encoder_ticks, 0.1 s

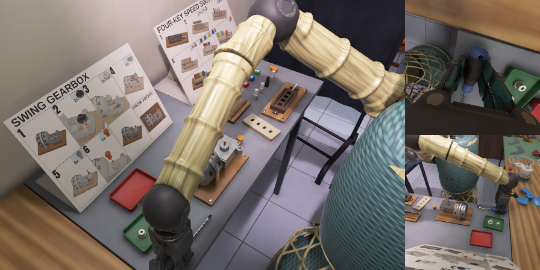R joints 125 -19 75 92 -55 -66 9, 425 426 22, 0 0 -100, 100 0 0, 37. Torso joints 395. Camera 190 639 761, 41 -56 -72, -81 -59 0
3470,1831,2907,3100,1427,1297,2154,37,395

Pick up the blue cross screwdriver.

3470,1831,2907,3100,1426,1297,2154,0,395
